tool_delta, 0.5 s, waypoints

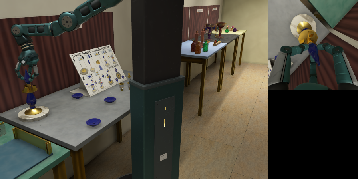R -577 361 1188, -29 95 10, -87 -31 38, 28, tips 0 -24 151, 19 11 152, -18 10 150. Base. Camera 587, -1 35 94, 100 2 0

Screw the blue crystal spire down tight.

R501497501500500500481t500523488i470483479m526485483 B500500499
